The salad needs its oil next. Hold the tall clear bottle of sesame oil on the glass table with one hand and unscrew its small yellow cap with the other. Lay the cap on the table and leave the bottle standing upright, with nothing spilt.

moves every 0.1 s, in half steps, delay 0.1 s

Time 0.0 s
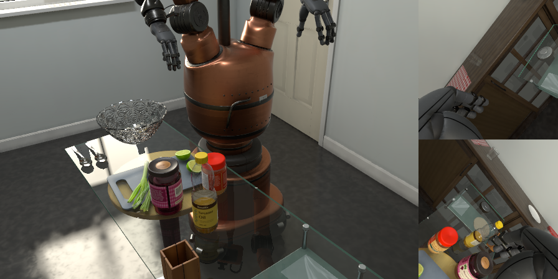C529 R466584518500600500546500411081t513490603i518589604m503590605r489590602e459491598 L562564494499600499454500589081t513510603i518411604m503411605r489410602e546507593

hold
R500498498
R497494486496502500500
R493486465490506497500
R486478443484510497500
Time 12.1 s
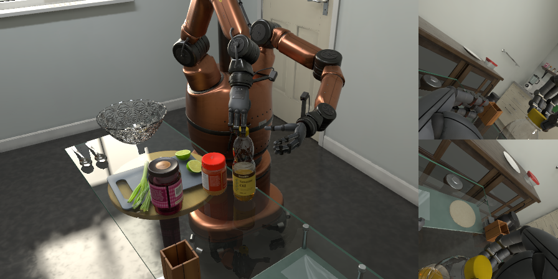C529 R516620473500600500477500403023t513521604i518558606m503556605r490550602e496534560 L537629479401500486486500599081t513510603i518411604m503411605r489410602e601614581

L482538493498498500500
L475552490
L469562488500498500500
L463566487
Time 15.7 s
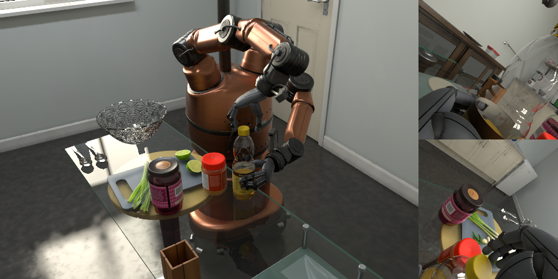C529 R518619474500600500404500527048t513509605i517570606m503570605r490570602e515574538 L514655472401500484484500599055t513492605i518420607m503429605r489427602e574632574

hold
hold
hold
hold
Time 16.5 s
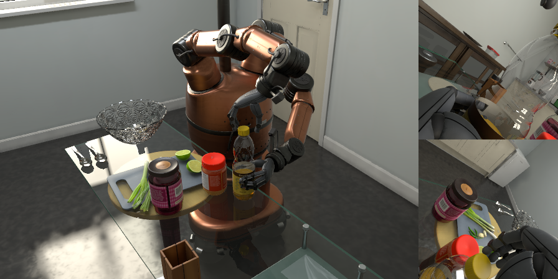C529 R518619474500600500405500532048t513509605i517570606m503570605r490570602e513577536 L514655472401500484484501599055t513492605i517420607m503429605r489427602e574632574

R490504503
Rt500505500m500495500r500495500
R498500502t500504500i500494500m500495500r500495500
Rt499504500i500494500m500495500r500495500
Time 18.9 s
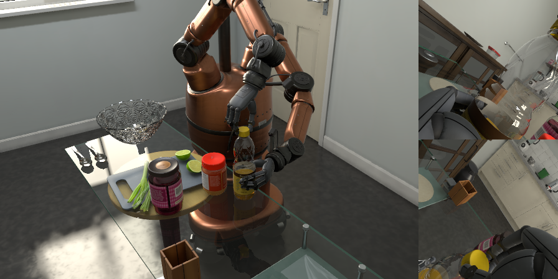C529 R516620474500600501424500435015t528526603i514559606m503549604r490549603e511543558 L515655472401500483483500599055t514490604i517418606m503428605r489427602e574632574

Rt481531484i501471488 Lt501462489i500513502r501503500
R500498500498498498500t481531485i501474490 L498498502
R498498500500478498500t488528488i499477492m501493497
R498498500500454500500t501523492i498480493m501489495 Li500513502r500505500
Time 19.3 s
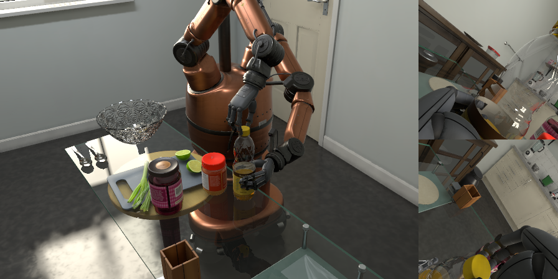C529 R517620474499600500426500433021t507523603i519558606m503557606r490549603e511542558 L514655472401500484484500599055t512491604i518418606m504428605r490426602e574632574

R498498502500428500500t507517496i499484495m501489496
R498500504502404500500t511515497i497488496
R498500504502402500500t512518496m501491497
R498502502502410500500
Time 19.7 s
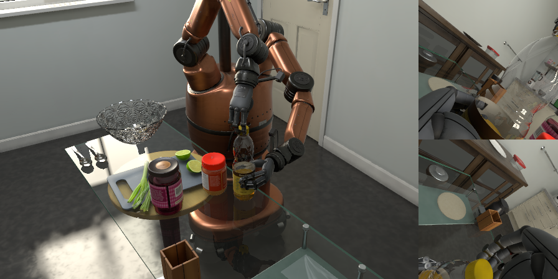C529 R517620474500600500469500405022t503521604i519555605m503556605r490549603e499535561 L514655472401500484484500599055t511491604i518418606m504428605r490426602e574632574

R498504502502418500500t507521494m500493497 L500500500
R496504502502426500500
R496504500502434500500 Lt505462489i499511502
R498504500500436500500
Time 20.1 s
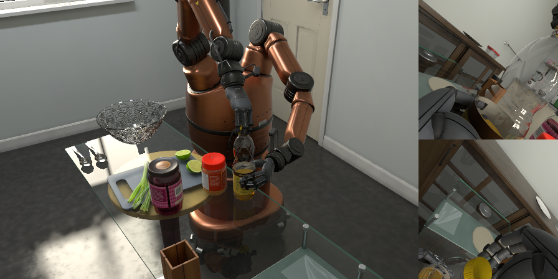C529 R517620474499600500532500405023t509520604i519556606m503555605r490549603e476534556 L514655472401500484484500599055t511491604i518418606m504428605r490426602e574632574

R498504500502434500500
R496506502502430500500t505521494i499485496m501494498
R496506502502426500500
R498506502504416500500
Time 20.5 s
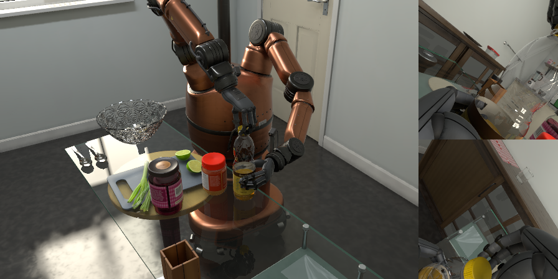C529 R517619474499600499574500433023t509520604i519556606m503555605r490549603e458543548 L514655472401500484484501599055t512491604i518418607m504428606r489426602e574632574

R500506502504400500500
R498506500504392500500
R498506502504392500500
R498506504502406500500t505521494i498485495
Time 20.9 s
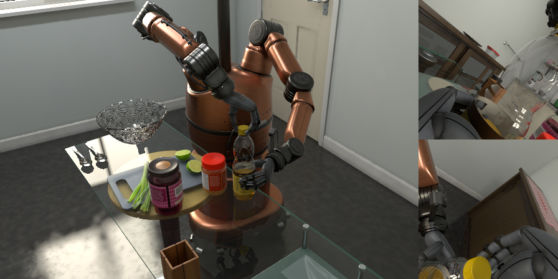C529 R517618474500600499600500498023t511520605i519556606m503555605r490549603e453562536 L514655472401500484484501599055t512491604i518418606m504428606r489426602e574632574

R498506504502424500500
R498506502502432502500
R500506502502448502500
R500506504502474502500
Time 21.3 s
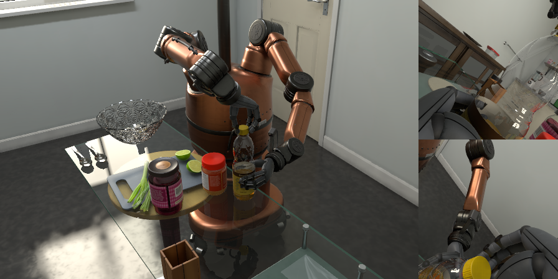C529 R517619474501600499582500557023t513520605i518556606m503554604r490549603e470576527 L514655472401500484484501599055t512491604i518418606m504428606r489426602e574632574

hold
Rm500496499
Lt506462489
Rt501512498i499491498m500498500
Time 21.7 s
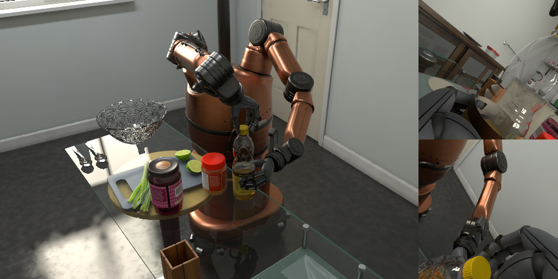C529 R517619474501600499575500566023t513519605i518556606m503554604r490549603e476579526 L514655473401500484484501599055t512491604i518418606m504428606r489426602e574632574

R498506502502502502500t500501500i500499500m501500500
R498506502502504502500t500498500i500502500m500502500r500502500
R498506500502506500500t500497500i500504500m500504500r500505500
R498504500502508500500t501493499i500510499m500510500r500514500
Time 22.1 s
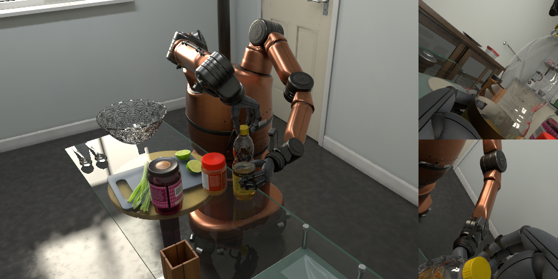C529 R517619474500600499576500565026t513517605i518557606m503555605r490549603e475579526 L514655473401500484484501599055t512491604i518418606m504428606r489426602e574632574

R498502502500512500500t501492499i500510499m500513500r500517500
R498500502500530500500t500495499i500507499m500509500
R498500502500556500500t500499500
R498498500500576498500i499500500 Lt503462489i500512502r500503500
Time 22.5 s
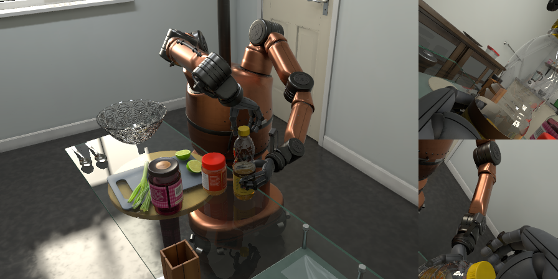C529 R517620474500600500584500554044t513510604i518567605m503567605r490565603e469576527 L514655472401500484484500599055t514491604i517418606m504428606r489427603e574632574

R498498502498590498500
R500498502498600500500e438420558
R498498502500606498500 Lt502463489i500512502r500505500
R498498500498608498500
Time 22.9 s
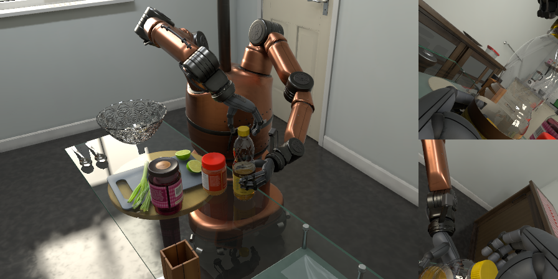C529 R517619474499600500600501491043t513511604i517567605m503567605r490567603e452560537 L514655472401500484484500599054t514490605i517418606m503428606r489426603e574632574

R500496500498594498500
R502494500498576498500
R500496500498568500500
R500496500498566500500
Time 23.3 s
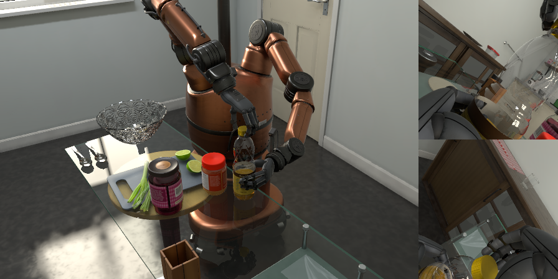C529 R517620474500600501570501428043t513511604i517567605m503567605r490567603e459542549 L514655472401500484484500599055t514490605i517418606m503428606r489427603e574632574

R502496502500564498500
R502496500500564498500
R500498500500570500500
R500498500500586502500
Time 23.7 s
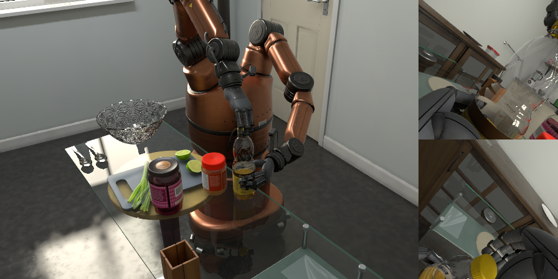C529 R517620475501600501527500404043t513511604i517567605m503567605r490567603e477534556 L514655472401500484484500599055t514490605i517418606m503428606r489427603e574632574

R500496498500598502500
R500494498498604502500e600528505 Lt501463489r501505500
R500498500498608502500
R502500500500608500500
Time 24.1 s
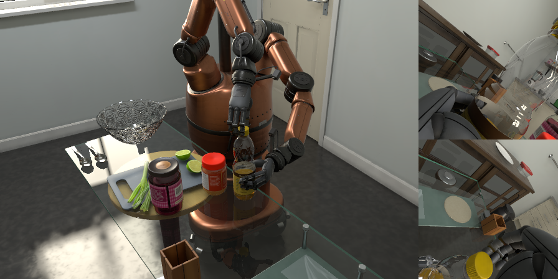C529 R517619474501600500458500409044t513511604i517567605m503567605r490567603e500535560 L514655472401500484484500599055t514490605i518418606m503428606r489427603e574632574

R504500500500606500500
R500502502500608500500
R502504502500602500500
R502502502500586500500
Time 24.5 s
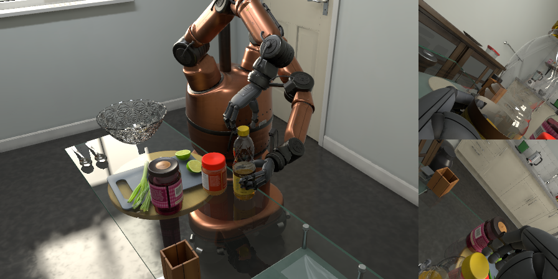C529 R517619474500600499405500470044t513511604i517567605m503567605r490568603e515551552 L514655472401500484484500599055t513490604i518418606m503428606r489426603e574632574

R500502502502574500500
R500500502502562498500
R500502502500536498500
hold
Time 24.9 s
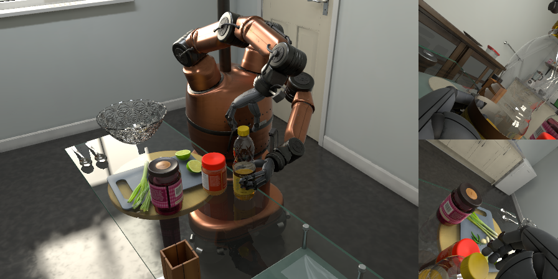C529 R517619474500600500404500528043t513511604i517567605m503567605r490568603e514571539 L514655472401500484484500599055t513490604i518418606m503428606r489426603e574632574

hold
hold
R498498496t499505500i500495500m500495500r500495500
R498498494
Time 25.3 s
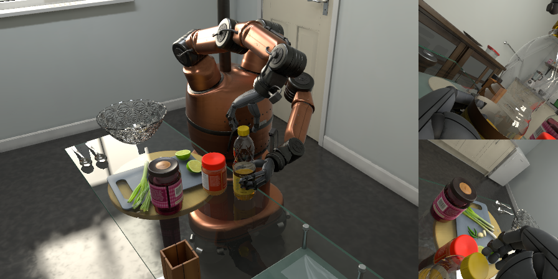C529 R517620475500600500406500533043t513511604i517567605m503567605r490568603e513573538 L514655472401500484484500599055t513490604i518418606m503428606r489426603e574632574

Rt500505500i500495500r500495500
Rt500504500i500495500m500496500r500494500
Rt500504500i500496500m500496500r500494500
Rt500504500i500496500m500496500r500494500
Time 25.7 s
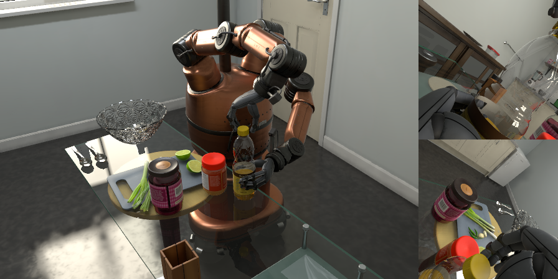C529 R517619474500600500405500533033t513516604i517561605m503562605r490562603e513575537 L514655472401500484484500599055t513490604i518418606m503428606r489426603e574632574

Rt500504500i500495500m500496500r500494500
Rt500504500i500501500m500496500r500494500
Rt500499500i500501500m500496501r500494499
Rm500496501r500494499
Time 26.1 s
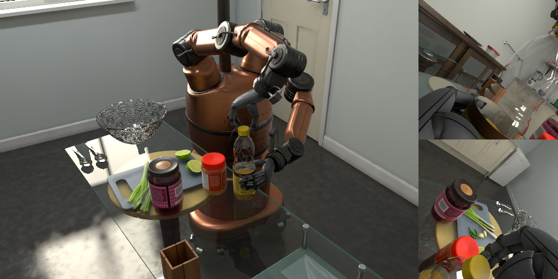C529 R517619474500600500405500533027t513519605i517559606m503557605r490554603e513575537 L514655472401500484484500599055t513490604i518418606m503428606r489426603e574632574

Rt500502500i500498500m500501500r500499500
R500498500500496500500t501509498i500495499m500499499r500502500
R498498500500476500500t501512498i500494499
R498498500500452502500m500497499
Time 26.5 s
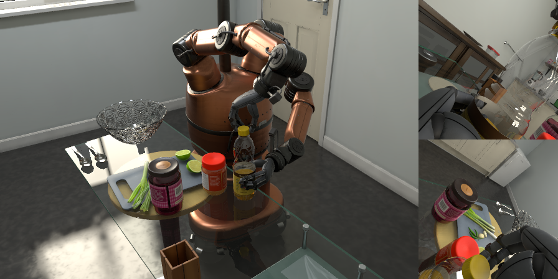C529 R517619474500600500405500531026t513520605i517560606m503556605r490551602e513574537 L514655472401500484484500599055t513490604i518418606m503428606r489426603e574632574

R498496502500428502500t500511498i500493499
R498496500500412500500t500513497i500491498m501496499
R498498500500404500500m501496498
R498498500500398502500t500515496i500489497m501495498
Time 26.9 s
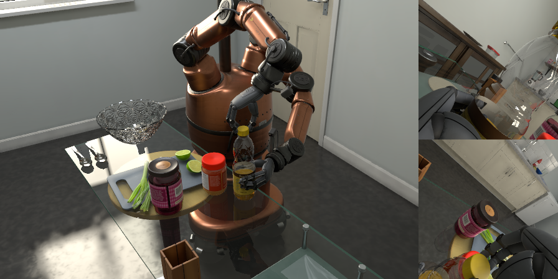C529 R516619473500600500402500481024t513522605i518560606m503556605r490553602e516555550 L514655472401500484484500599055t513490604i518418606m503428606r489426603e574632574

R498498500500398502500m500495498
R498498500500398500500t501518495i499487497m500494498r500499500e428434527
R498500500500396500500
R500500500500398500500t502519494i499487497m500494498
